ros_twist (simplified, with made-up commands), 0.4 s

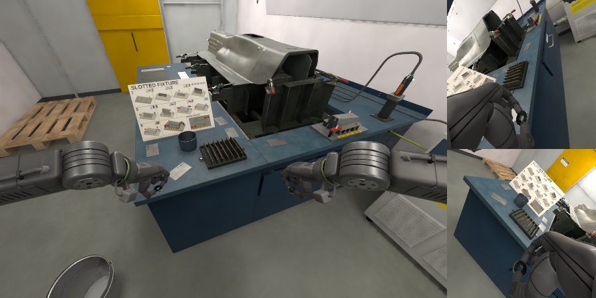R 424 -190 937, 0 -1 -100, 87 50 -1, 8, tips 14 24 91, 15 52 91, 6 37 54, -8 36 48, -18 35 44. L 425 181 937, 0 0 -100, -86 50 0, 8, tips 14 -24 91, 15 -53 91, 5 -38 54, -9 -35 48, -18 -35 43. Base. Head 0 40. Camera 138 -2 1329, 76 0 -65, 0 -100 0

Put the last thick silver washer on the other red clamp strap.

right_twist: {linear: {x: 0.000, y: 0.000, z: 0.000}, angular: {x: 0.00, y: 0.00, z: 0.00}}
right_gripper: {position: 0.000}
right_thumb: {thumb_x: 0.000, thumb_y: 0.000, thumb_z: 0.000}
right_index: {index_x: 0.000, index_y: 0.000, index_z: 0.000}
right_middle: {middle_x: 0.000, middle_y: 0.000, middle_z: 0.000}
right_ring: {ring_x: 0.000, ring_y: 0.000, ring_z: 0.000}
right_little: {little_x: 0.000, little_y: 0.000, little_z: 0.000}
left_twist: {linear: {x: 0.000, y: 0.000, z: 0.000}, angular: {x: 0.00, y: 0.00, z: 0.00}}
left_gripper: {position: 0.000}
left_thumb: {thumb_x: 0.000, thumb_y: 0.000, thumb_z: 0.000}
left_index: {index_x: 0.000, index_y: 0.000, index_z: 0.000}
left_middle: {middle_x: 0.000, middle_y: 0.000, middle_z: 0.000}
left_ring: {ring_x: 0.000, ring_y: 0.000, ring_z: 0.000}
left_little: {little_x: 0.000, little_y: 0.000, little_z: 0.000}
cmd_vel: {linear: {x: 0.037, y: -0.109}, angular: {z: 0.041}}
head: {pan: 0.00, tilt: 0.00}
